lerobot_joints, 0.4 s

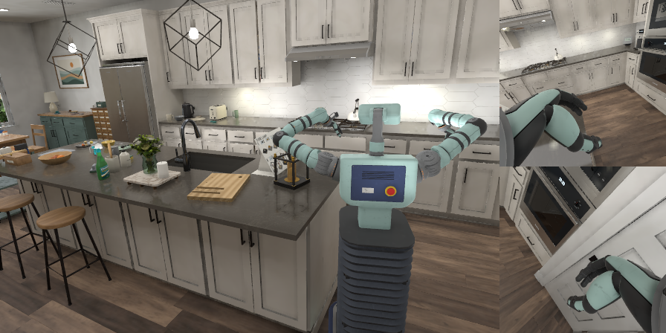R joints 126 82 -111 88 132 -133 162, 494 -460 252, 0 0 -100, -5 -100 0, 26, tips 13 19 105, 20 59 106, 6 58 105. L joints 94 84 -52 112 122 -74 86, 479 159 328, -3 -55 -83, -100 7 -1, 50, tips 13 -8 104, 20 -71 105, 6 -71 105. Torso joints 254. Base. Camera -1515 196 786, 92 25 -31, 24 -97 -6
{"right_j1.pos": 125.5, "right_j2.pos": 82.0, "right_j3.pos": -111.2, "right_j4.pos": 88.1, "right_j5.pos": 132.4, "right_j6.pos": -132.5, "right_j7.pos": 161.7, "right_grip.pos": 33, "right_thumb_x.pos": 12.6, "right_thumb_y.pos": 19.5, "right_thumb_z.pos": 104.7, "right_index_x.pos": 20.1, "right_index_y.pos": 58.6, "right_index_z.pos": 105.6, "right_middle_x.pos": 5.6, "right_middle_y.pos": 58.4, "right_middle_z.pos": 105.3, "left_j1.pos": 94.2, "left_j2.pos": 83.5, "left_j3.pos": -52.2, "left_j4.pos": 112.0, "left_j5.pos": 121.8, "left_j6.pos": -73.8, "left_j7.pos": 85.6, "left_grip.pos": 62, "left_thumb_x.pos": 12.7, "left_thumb_y.pos": -8.5, "left_thumb_z.pos": 104.3, "left_index_x.pos": 20.2, "left_index_y.pos": -70.6, "left_index_z.pos": 105.1, "left_middle_x.pos": 5.6, "left_middle_y.pos": -70.8, "left_middle_z.pos": 105.0, "t1.pos": 253.8, "forward.pos": 0.0, "left.pos": 0.0, "turn_left.pos": 0.0}

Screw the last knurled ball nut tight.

{"right_j1.pos": 125.5, "right_j2.pos": 82.0, "right_j3.pos": -111.2, "right_j4.pos": 88.1, "right_j5.pos": 132.3, "right_j6.pos": -132.5, "right_j7.pos": 161.7, "right_grip.pos": 33, "right_thumb_x.pos": 12.4, "right_thumb_y.pos": 18.7, "right_thumb_z.pos": 104.3, "right_index_x.pos": 20.1, "right_index_y.pos": 58.6, "right_index_z.pos": 105.6, "right_middle_x.pos": 5.6, "right_middle_y.pos": 58.6, "right_middle_z.pos": 105.4, "left_j1.pos": 95.4, "left_j2.pos": 82.9, "left_j3.pos": -52.8, "left_j4.pos": 112.7, "left_j5.pos": 120.5, "left_j6.pos": -73.8, "left_j7.pos": 90.2, "left_grip.pos": 62, "left_thumb_x.pos": 13.2, "left_thumb_y.pos": -7.7, "left_thumb_z.pos": 104.2, "left_index_x.pos": 20.2, "left_index_y.pos": -70.7, "left_index_z.pos": 105.1, "left_middle_x.pos": 5.5, "left_middle_y.pos": -70.8, "left_middle_z.pos": 105.0, "t1.pos": 253.8, "forward.pos": 0.0, "left.pos": 0.0, "turn_left.pos": 0.0}
